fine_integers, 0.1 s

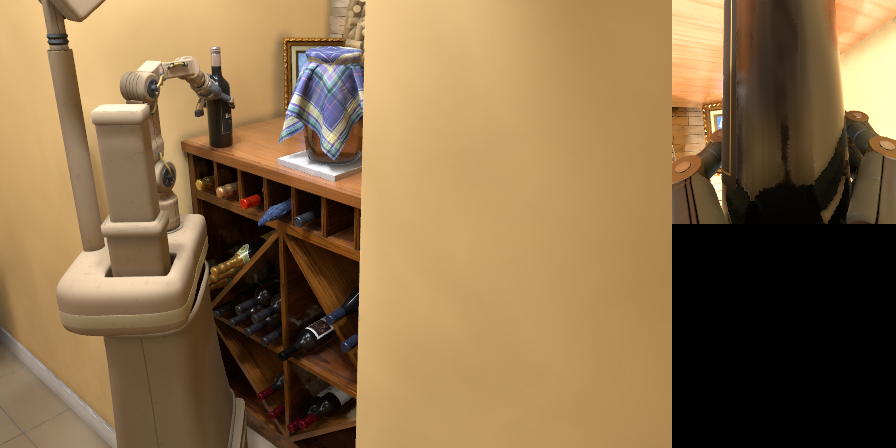R 413 -141 1198, 73 -30 -61, 37 93 0, 57, tips 0 -36 121, 10 38 123, -10 32 123. Camera -1456 -387 1603, 91 -5 -40, -6 -100 0
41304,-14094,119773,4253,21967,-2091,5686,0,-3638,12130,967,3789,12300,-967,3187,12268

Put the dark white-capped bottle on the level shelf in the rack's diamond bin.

40687,-14008,121357,4252,21985,-2092,4233,0,41,10911,967,529,11520,-967,144,11386
